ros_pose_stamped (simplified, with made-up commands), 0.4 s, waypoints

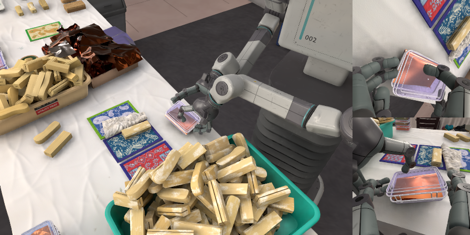R 337 -350 871, 91 -10 -40, -8 -100 6, 126, tips 0 -76 145, 12 74 147, -12 72 147. L 380 -321 838, 25 -44 -86, 30 -81 50, 40, tips 0 29 130, 12 -28 131, -12 -28 131. Camera 986 81 1641, -55 -42 -72, -61 79 1
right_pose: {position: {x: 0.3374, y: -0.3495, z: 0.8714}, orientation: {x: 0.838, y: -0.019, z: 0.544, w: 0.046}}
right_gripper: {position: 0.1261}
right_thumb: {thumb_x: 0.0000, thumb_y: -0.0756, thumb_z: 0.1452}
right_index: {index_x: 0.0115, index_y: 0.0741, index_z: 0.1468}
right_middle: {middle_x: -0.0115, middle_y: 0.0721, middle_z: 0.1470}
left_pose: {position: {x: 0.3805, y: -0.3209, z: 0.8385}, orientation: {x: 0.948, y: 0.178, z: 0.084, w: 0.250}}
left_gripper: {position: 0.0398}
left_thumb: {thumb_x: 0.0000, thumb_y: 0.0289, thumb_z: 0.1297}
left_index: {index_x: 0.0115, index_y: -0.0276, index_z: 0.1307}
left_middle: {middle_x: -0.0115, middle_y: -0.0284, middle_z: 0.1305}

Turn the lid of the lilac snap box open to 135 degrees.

right_pose: {position: {x: 0.3377, y: -0.3491, z: 0.8666}, orientation: {x: 0.838, y: -0.012, z: 0.544, w: 0.040}}
right_gripper: {position: 0.1163}
right_thumb: {thumb_x: 0.0000, thumb_y: -0.0754, thumb_z: 0.1461}
right_index: {index_x: 0.0115, index_y: 0.0740, index_z: 0.1468}
right_middle: {middle_x: -0.0115, middle_y: 0.0611, middle_z: 0.1510}
left_pose: {position: {x: 0.3821, y: -0.3221, z: 0.8387}, orientation: {x: 0.946, y: 0.181, z: 0.086, w: 0.253}}
left_gripper: {position: 0.0418}
left_thumb: {thumb_x: 0.0000, thumb_y: 0.0296, thumb_z: 0.1297}
left_index: {index_x: 0.0115, index_y: -0.0279, index_z: 0.1308}
left_middle: {middle_x: -0.0115, middle_y: -0.0318, middle_z: 0.1344}
